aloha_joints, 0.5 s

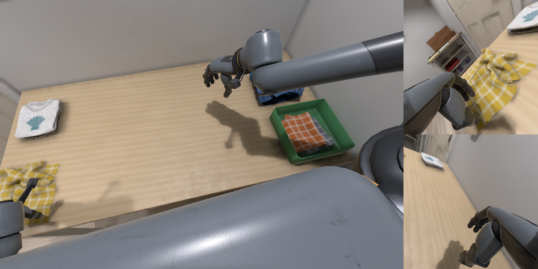R joints 75 89 -101 134 39 -33 59, 501 -179 194, 1 -1 -100, 87 50 1, 55, tips 17 11 123, 27 82 125, 6 82 125, -16 83 121. L joints 35 104 -107 128 8 -60 156, 293 495 35, 0 1 -100, -30 -95 -1, 34, tips 17 -22 123, 26 -72 125, 6 -72 125, -15 -72 121. Torso joints 712. Base. Camera 111 -17 667, 44 -12 -89, -26 -96 0
[0.614, 1.821, -1.862, 2.230, 0.144, -1.041, 2.729, 0.35, 0.017, -0.022, 0.123, 0.026, -0.072, 0.125, 0.006, -0.072, 0.125, -0.015, -0.072, 0.121, 1.308, 1.549, -1.767, 2.333, 0.680, -0.575, 1.037, 0.57, 0.017, 0.011, 0.123, 0.027, 0.082, 0.125, 0.006, 0.082, 0.125, -0.016, 0.083, 0.121, 0.712, 0.000, 0.000, 0.000]

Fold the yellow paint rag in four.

[0.613, 1.796, -1.858, 2.218, 0.179, -1.064, 2.754, 0.36, 0.017, -0.022, 0.123, 0.026, -0.072, 0.125, 0.006, -0.072, 0.125, -0.015, -0.072, 0.121, 1.308, 1.549, -1.768, 2.332, 0.681, -0.576, 1.037, 0.58, 0.017, 0.011, 0.123, 0.027, 0.082, 0.125, 0.006, 0.082, 0.125, -0.016, 0.083, 0.121, 0.712, 0.000, 0.000, 0.000]
